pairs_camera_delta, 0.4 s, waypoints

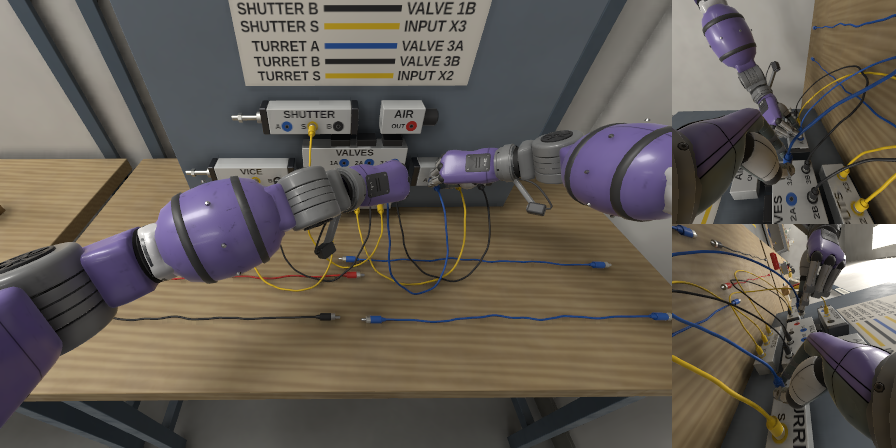R 221 -87 660, -17 10 98, -98 -13 -15, 1, tips 15 35 124, 16 57 127, 7 45 63, -10 43 56. L 90 -72 571, 11 -20 97, -98 15 14, 1, tips 15 -35 124, 16 -58 127, 7 -45 64, -10 -42 57. Base. Head 0 45. Camera 527, 0 -71 -70

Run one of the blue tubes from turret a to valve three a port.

R: position x=+2 y=-6 z=+7 rotation rx=+0.1 ry=+0.2 rz=+0.1 grip=-1 thumb thumb_x=+4 thumb_y=+32 thumb_z=-15 index index_x=+7 index_y=-33 index_z=-17 middle middle_x=+0 middle_y=+0 middle_z=+0 ring ring_x=+0 ring_y=+0 ring_z=+1 | L: position x=+0 y=-1 z=+1 grip=-1 thumb thumb_x=+1 thumb_y=-9 thumb_z=-3 index index_x=+1 index_y=+9 index_z=-3 middle middle_x=+0 middle_y=+0 middle_z=-1 ring ring_x=+0 ring_y=+0 ring_z=+0 | base forward=+0 left=+0 turn_left=+0.0
